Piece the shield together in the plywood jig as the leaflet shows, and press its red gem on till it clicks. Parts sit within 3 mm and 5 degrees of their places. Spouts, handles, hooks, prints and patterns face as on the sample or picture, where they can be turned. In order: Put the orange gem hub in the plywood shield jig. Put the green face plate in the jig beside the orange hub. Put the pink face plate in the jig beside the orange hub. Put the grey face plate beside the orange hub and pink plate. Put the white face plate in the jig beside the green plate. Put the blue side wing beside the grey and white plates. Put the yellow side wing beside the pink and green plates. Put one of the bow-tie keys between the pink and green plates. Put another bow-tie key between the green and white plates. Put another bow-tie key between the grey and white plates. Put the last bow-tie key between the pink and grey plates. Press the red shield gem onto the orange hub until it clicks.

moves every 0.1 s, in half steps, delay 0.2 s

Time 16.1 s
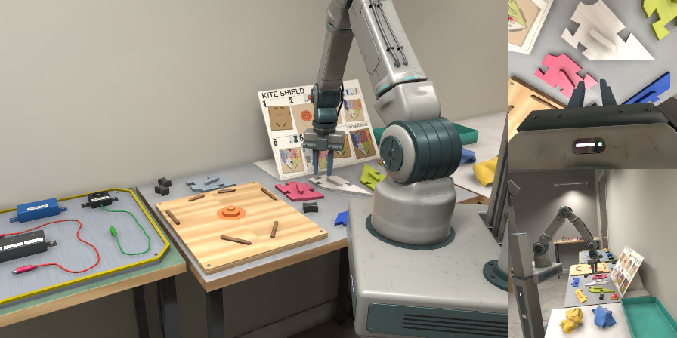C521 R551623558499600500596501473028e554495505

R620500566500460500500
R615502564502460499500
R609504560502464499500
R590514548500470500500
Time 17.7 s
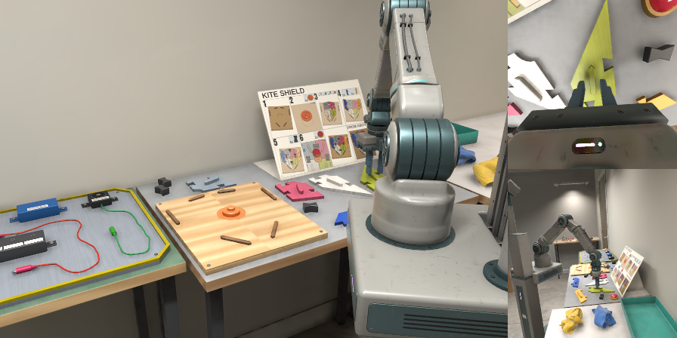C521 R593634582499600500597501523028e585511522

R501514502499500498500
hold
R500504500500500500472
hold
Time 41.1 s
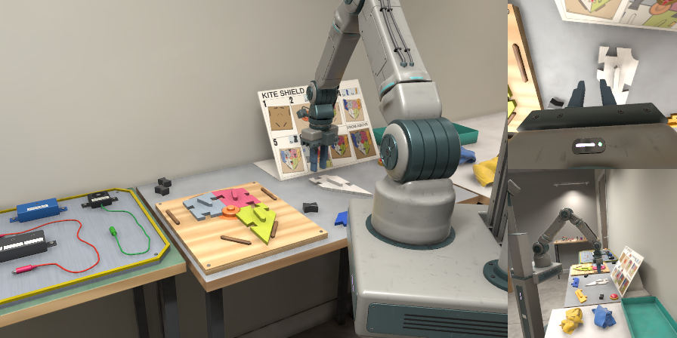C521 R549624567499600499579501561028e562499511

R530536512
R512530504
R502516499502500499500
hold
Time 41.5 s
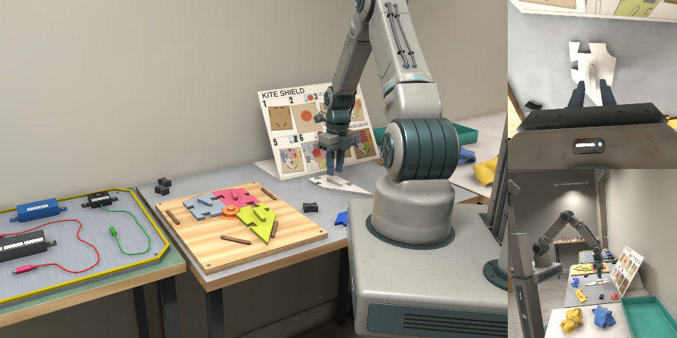C521 R560630572499600499580501559028e570504517

hold
hold
hold
R500510500
R498520501
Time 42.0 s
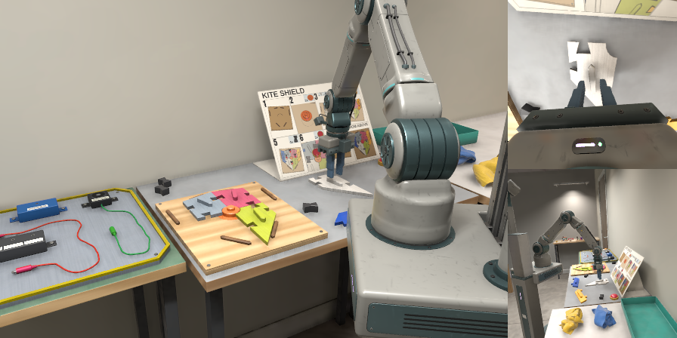C521 R560631572499600500580501559028e570505517

R498528501
R500528500
R502522499
R500512500
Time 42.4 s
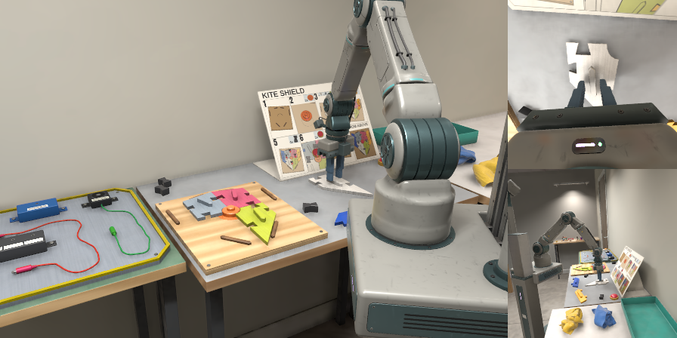C521 R560634572499600500580501559028e569507519

hold
hold
R500500500500500500472
hold
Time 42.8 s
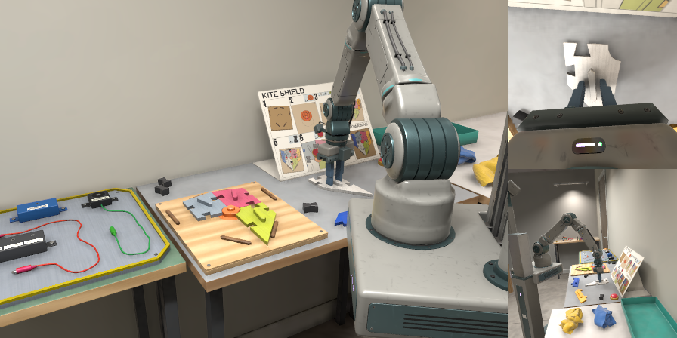C521 R560637572499600500580501559028e569508520

hold
hold
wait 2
R500484500
R499466498
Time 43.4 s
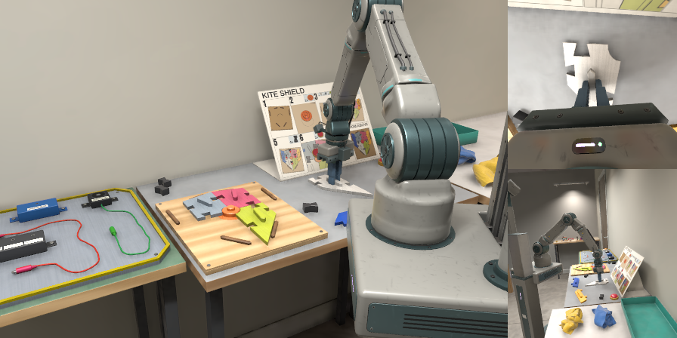C521 R560637572499600500580501559012e569509520

R493446492
R480438482
R456448461
R434464441
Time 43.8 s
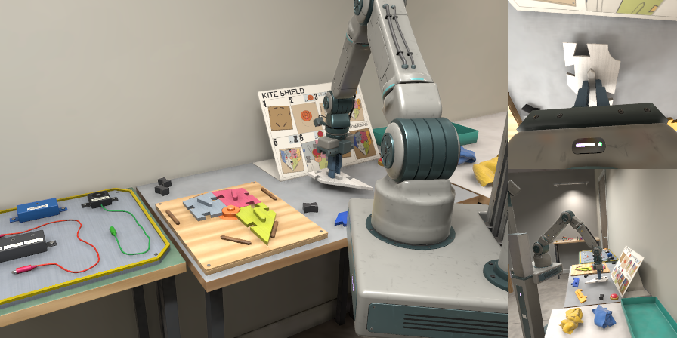C521 R559630571499600500580501559012e569505517

R412484417
R397494406
R389500396
R387500397
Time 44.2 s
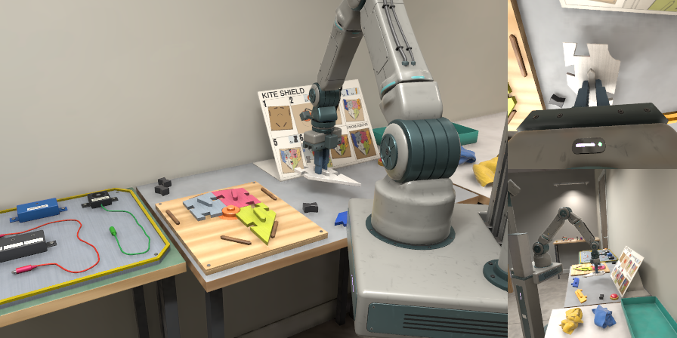C521 R545624558500600500580500559012e563496509

R387498397
R387498397
R387500395498502501500
R387500395
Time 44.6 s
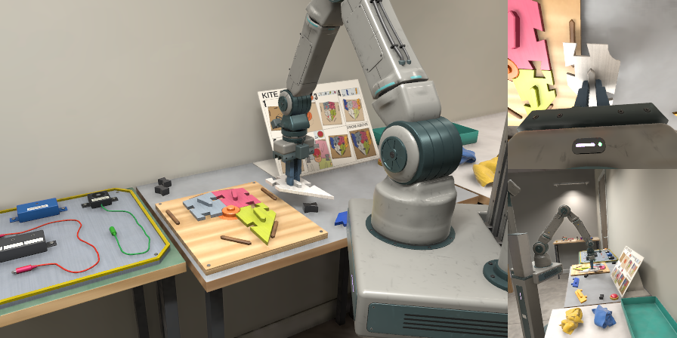C521 R523624538500600500580500559012e549492499

R387498397
R390498398
R396500402
R406504413
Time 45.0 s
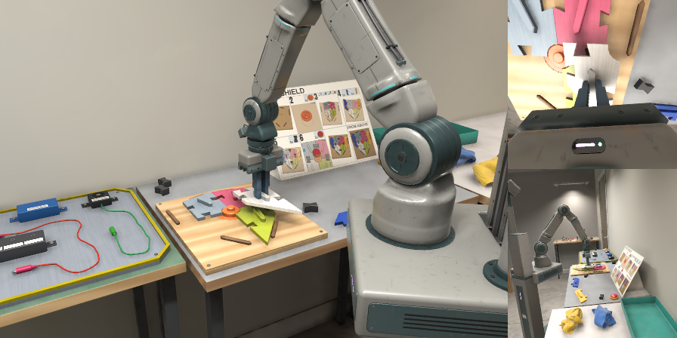C521 R500624517500600500581500559012e535490487

R428514433
R451522454
R474526476
R488522492
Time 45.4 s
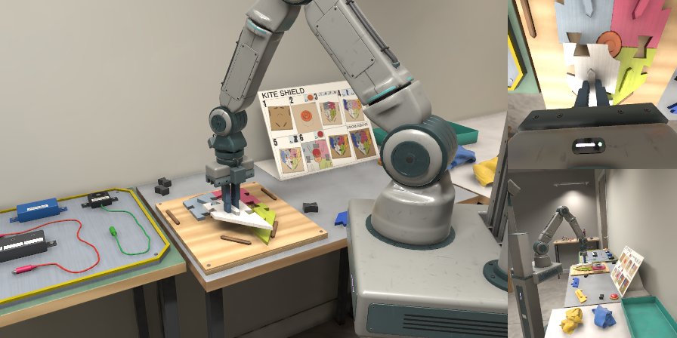C521 R483625501500600499581500559012e523492477

hold
hold
R500500500
R500500500
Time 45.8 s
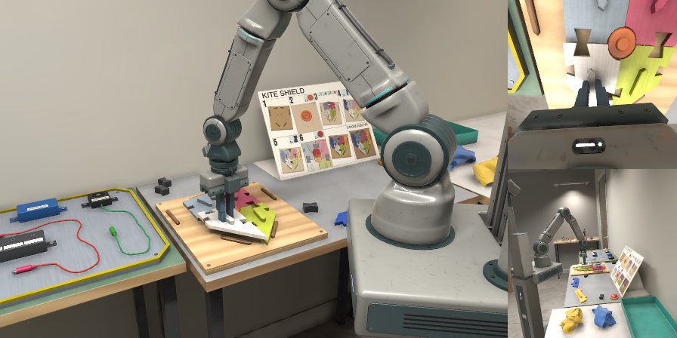C521 R481629499500600499581501559012e519495477

hold
R501502502
R502506499
R502510499
R500514500
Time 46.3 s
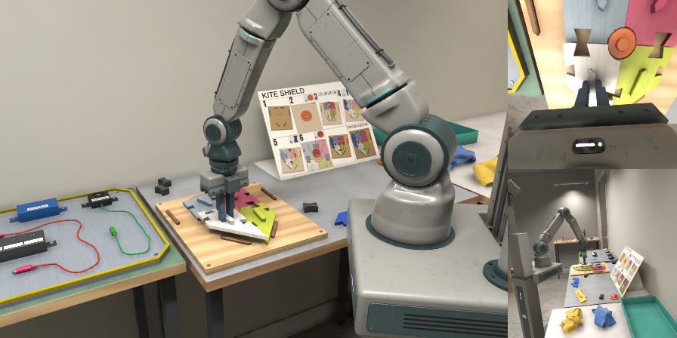C521 R481629499500600499581501559012e519495477

R500516500
R500514500
R500508500
hold
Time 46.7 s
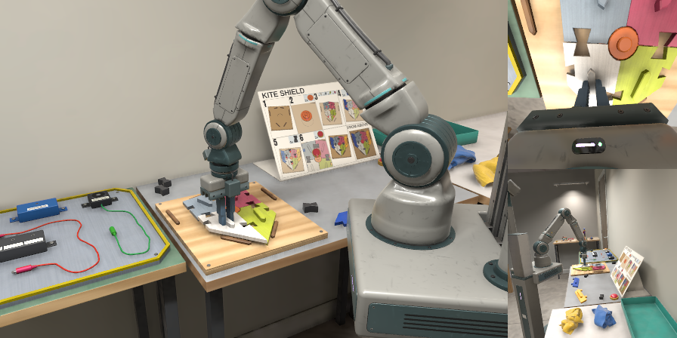C521 R481632499500600499581501559012e517497478

hold
hold
R502500499503500501510
hold
R500500500500500500500
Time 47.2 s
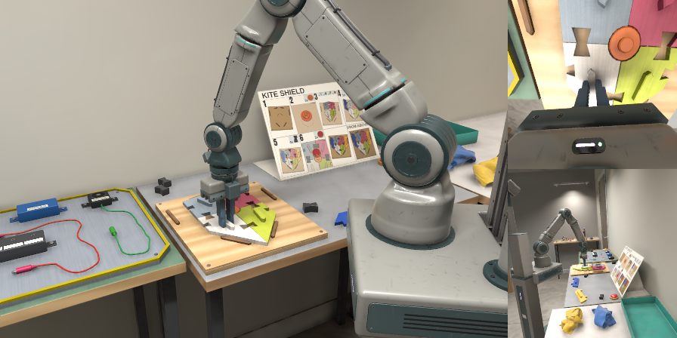C521 R481633499500600499581501559012e517497478

hold
R500492500
R501478497
R505462502500504500500e528476494
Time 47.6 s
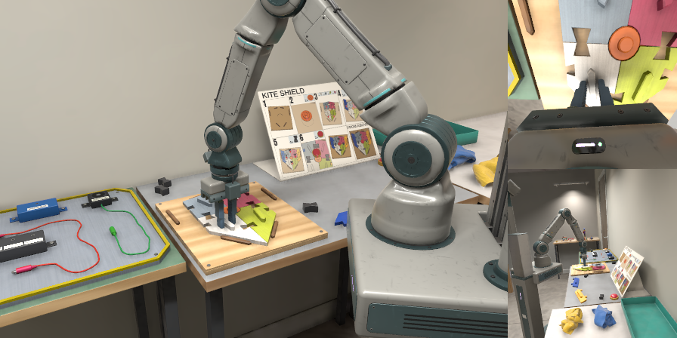C521 R481633499499600500581501559022e517497478

R516452509500510500500
R537458520500522500506
R562472530500536500500
R587490540500552500500
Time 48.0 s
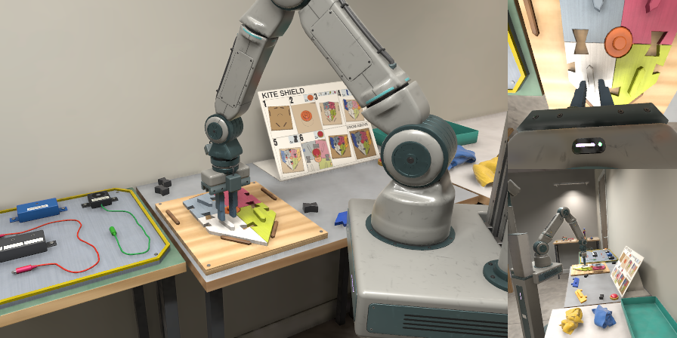C521 R482627499499600500583501556022e521493477

R607496548500562500500
R621500549500568500500
R626500547500570500500
R627500543499572498500
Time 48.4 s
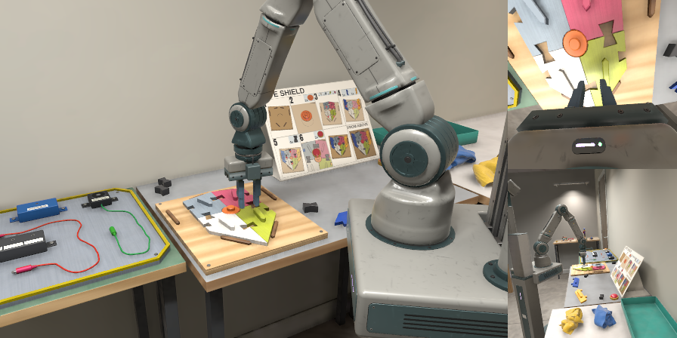C521 R498623507499600500596501527028e530488478

R628500540499570498500
R628500536500570500500
R629500533500570500500
R630498529500570500500
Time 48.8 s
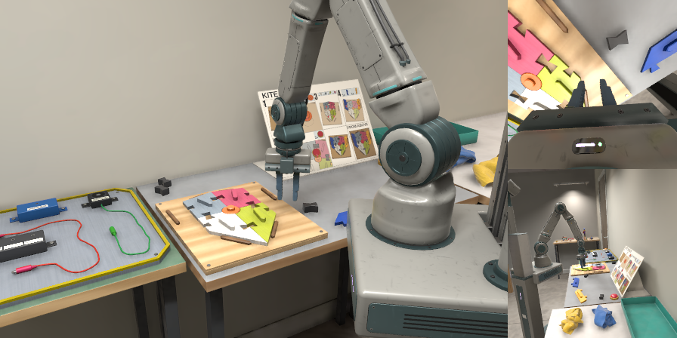C521 R523623515500600500598500478028e540485482

R632500522499570498500
R628502519499568498500
R621506515499564498500
R598514511502554499500
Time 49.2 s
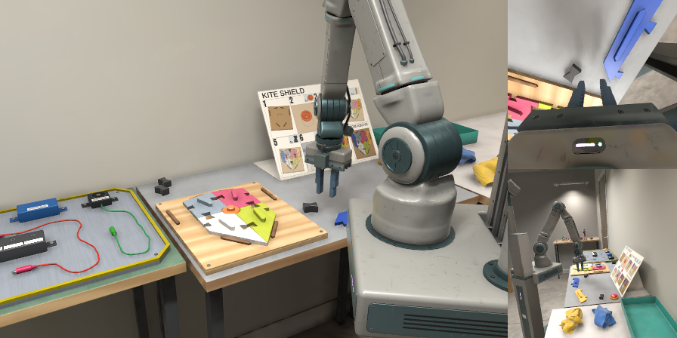C521 R549623521499600500576500435028e551484487

R572528505502538499500
R544536503500524500500
R520534501
R506522500
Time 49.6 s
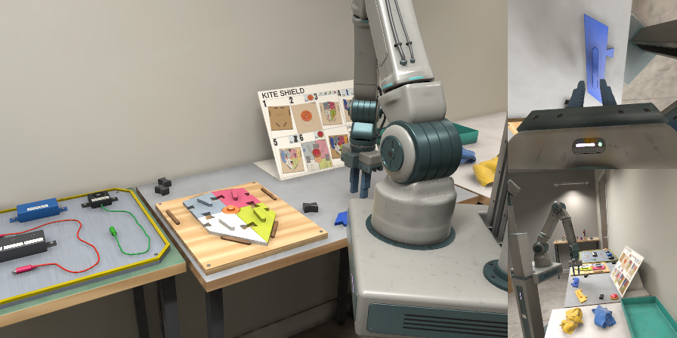C521 R569626523499600500546501411028e561485494

R499510498
hold
hold
hold
